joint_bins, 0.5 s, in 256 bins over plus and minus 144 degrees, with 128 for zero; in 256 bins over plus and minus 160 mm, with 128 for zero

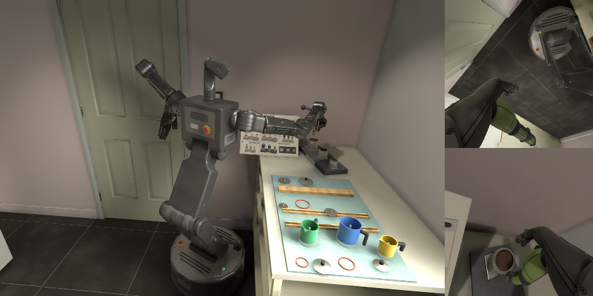R joints 73 46 -53 56 64 -66 4, 660 -417 160, 0 1 -100, 100 1 0, 66, tips 15 7 125, 24 87 126, 6 88 126, -10 40 66, -21 39 60. L joints 16 133 -61 138 115 -70 31, 26 380 161, -88 -37 -30, -21 -25 94, 96, tips 15 12 123, 21 -106 124, 4 -106 125, -13 -107 122, -28 -104 102. Torso joints 458. Base. Camera -1058 -826 785, 75 51 -42, 57 -82 2

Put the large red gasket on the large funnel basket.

129 128 128 128 128 128 128 178 128 128 128 127 129 128 128 127 127 128 128 128 128 128 128 128 128 128 128 128 128 128 255 128 128 128 128 128 128 128 128 128 128 128 128 128 128 128 128 128 128 128
